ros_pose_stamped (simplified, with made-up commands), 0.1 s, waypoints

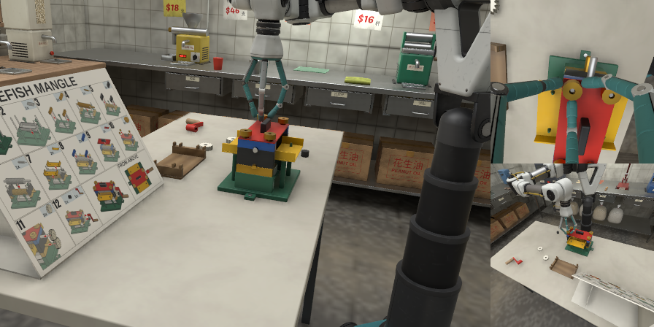R 402 -272 154, 0 0 -100, -55 84 0, 30, tips 0 -22 199, 18 11 199, -18 10 200. Base. Camera 823 756 413, -33 -88 -34, -94 33 6
pose: {position: {x: 0.4016, y: -0.2718, z: 0.1539}, orientation: {x: 0.287, y: -0.958, z: -0.002, w: 0.002}}
gripper: {position: 0.0297}
thumb: {thumb_x: 0.0000, thumb_y: -0.0217, thumb_z: 0.1989}
index: {index_x: 0.0184, index_y: 0.0107, index_z: 0.1989}
middle: {middle_x: -0.0182, middle_y: 0.0101, middle_z: 0.1996}
base: {forward: 0.0000, left: 0.0000, turn_left: 0.000}

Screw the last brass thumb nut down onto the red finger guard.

pose: {position: {x: 0.4016, y: -0.2714, z: 0.1543}, orientation: {x: 0.717, y: -0.697, z: -0.001, w: -0.001}}
gripper: {position: 0.0325}
thumb: {thumb_x: 0.0000, thumb_y: -0.0227, thumb_z: 0.1999}
index: {index_x: 0.0202, index_y: 0.0116, index_z: 0.1999}
middle: {middle_x: -0.0196, middle_y: 0.0116, middle_z: 0.1996}
base: {forward: 0.0001, left: -0.0003, turn_left: 0.000}
